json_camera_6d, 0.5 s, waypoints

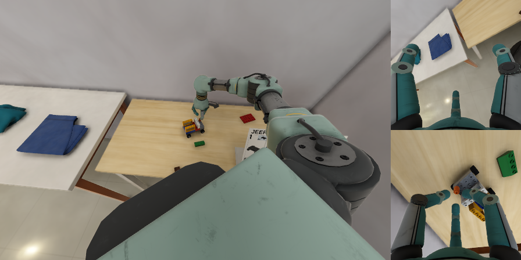R 34 -96 856, 0 56 83, -79 51 -34, 28, tips 0 -21 146, 20 11 147, -19 10 146. L -564 185 187, -5 -23 97, 99 10 8, 142, tips 0 82 147, 71 -41 147, -71 -41 147. Base. Head -32 55. Camera 756, 0 -57 -82
{"right": {"position": [0.034, -0.096, 0.856], "rotation": [0.613, 0.658, -0.438, -0.790, 0.509, -0.341], "gripper": 0.028, "thumb": [0.000, -0.021, 0.146], "index": [0.020, 0.011, 0.147], "middle": [-0.019, 0.010, 0.146]}, "left": {"position": [-0.564, 0.185, 0.187], "rotation": [0.116, -0.967, -0.226, 0.992, 0.101, 0.078], "gripper": 0.142, "thumb": [0.000, 0.082, 0.147], "index": [0.071, -0.041, 0.147], "middle": [-0.071, -0.041, 0.147]}, "base": [0.000, 0.000, 0.000], "head": [-0.558, 0.958]}

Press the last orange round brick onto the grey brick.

{"right": {"position": [0.033, -0.108, 0.840], "rotation": [0.613, 0.657, -0.440, -0.790, 0.508, -0.342], "gripper": 0.028, "thumb": [0.000, -0.022, 0.146], "index": [0.019, 0.011, 0.147], "middle": [-0.019, 0.011, 0.146]}, "left": {"position": [-0.564, 0.185, 0.187], "rotation": [0.117, -0.967, -0.225, 0.992, 0.101, 0.079], "gripper": 0.142, "thumb": [0.000, 0.082, 0.147], "index": [0.071, -0.041, 0.147], "middle": [-0.071, -0.041, 0.147]}, "base": [0.000, 0.000, 0.000], "head": [-0.558, 0.958]}
